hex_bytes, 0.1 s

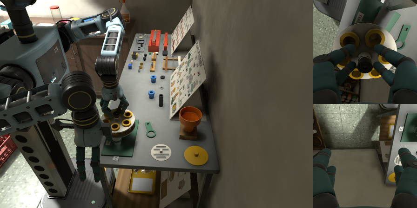R -162 484 359, 0 100 0, 6 0 100, 112, tips 19 -66 131, 19 66 131, -19 66 131, -19 -66 131. L -173 600 675, 0 100 1, 92 -1 39, 31, tips 19 24 131, 19 -24 131, -19 -24 131, -19 24 131. Base. Camera 1631, 0 64 77, 100 0 0

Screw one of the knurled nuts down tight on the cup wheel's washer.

800800800800800800000800800800800800800800800800800800800800800800800800800C158007F080E8007FD80E8007FA80D80080680D800800800
